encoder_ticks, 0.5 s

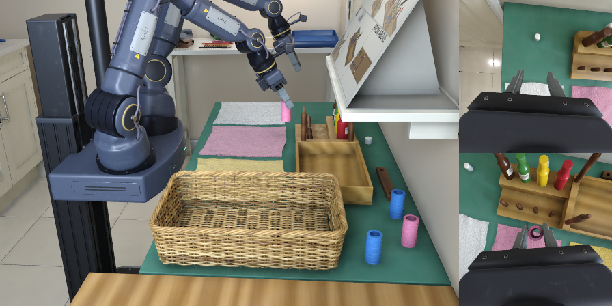R joints -67 49 -36 94 -1 28 23, 494 113 140, 48 15 -86, 31 -95 1, 30. L joints 19 17 -6 89 -7 43 -24, 522 433 174, 42 0 -91, 0 -100 0, 49. Torso joints 481. Base. Camera 523 -1398 611, -13 91 -39, 99 12 -4
1283,2605,1641,3114,2035,2371,2307,30,2264,2243,1983,3064,1965,2534,1771,49,481,0,0,2048

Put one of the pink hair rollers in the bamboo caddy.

1324,2752,1690,2867,2059,2474,2332,26,2263,2243,1983,3064,1965,2534,1772,49,481,0,0,2048
